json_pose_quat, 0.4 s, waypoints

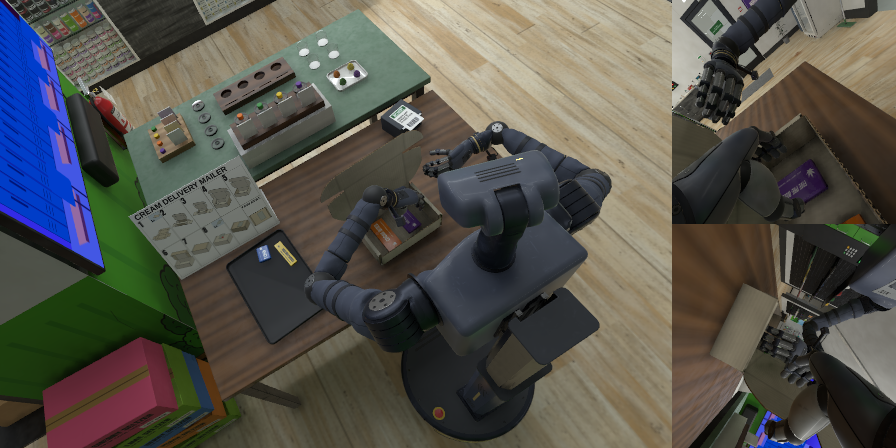R 517 -197 964, 73 63 -26, -65 76 1, 62, tips 15 8 124, 21 85 125, 4 85 125, -12 86 121, -27 88 109. L 439 -56 879, 0 -1 -100, -3 100 -1, 67, tips 15 -6 124, 21 -88 125, 4 -88 126, -12 -88 122, -27 -87 110. Base. Camera -156 301 2111, 50 -9 -86, -49 -85 -19
{"right": {"position": [0.517, -0.197, 0.964], "rotation": [0.571, -0.274, 0.744, 0.214], "gripper": 0.062, "thumb": [0.015, 0.008, 0.124], "index": [0.021, 0.085, 0.125], "middle": [0.004, 0.085, 0.125], "ring": [-0.012, 0.086, 0.121], "little": [-0.027, 0.088, 0.109]}, "left": {"position": [0.439, -0.056, 0.879], "rotation": [0.000, -0.017, 1.000, -0.007], "gripper": 0.067, "thumb": [0.015, -0.006, 0.124], "index": [0.021, -0.088, 0.125], "middle": [0.004, -0.088, 0.126], "ring": [-0.012, -0.088, 0.122], "little": [-0.027, -0.087, 0.110]}, "base": [0.000, 0.000, 0.000]}

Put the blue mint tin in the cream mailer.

{"right": {"position": [0.518, -0.197, 0.964], "index": [0.021, 0.084, 0.125], "middle": [0.004, 0.084, 0.126], "ring": [-0.012, 0.085, 0.121], "little": [-0.027, 0.087, 0.109]}, "left": {"position": [0.429, 0.039, 0.935], "rotation": [0.023, -0.113, 0.993, 0.010], "gripper": 0.068, "thumb": [0.015, -0.005, 0.124], "ring": [-0.012, -0.089, 0.122], "little": [-0.027, -0.090, 0.109]}}
